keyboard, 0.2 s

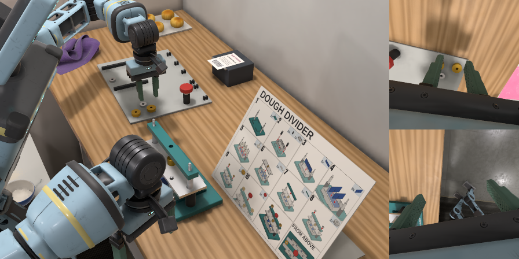R -97 731 593, 0 100 0, -65 0 -76, 110. L -153 842 1272, 0 100 -1, -90 0 -43, 38. Base. Camera 1789, -1 61 79, 100 1 0

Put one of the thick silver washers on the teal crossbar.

L> a13 f16 w42
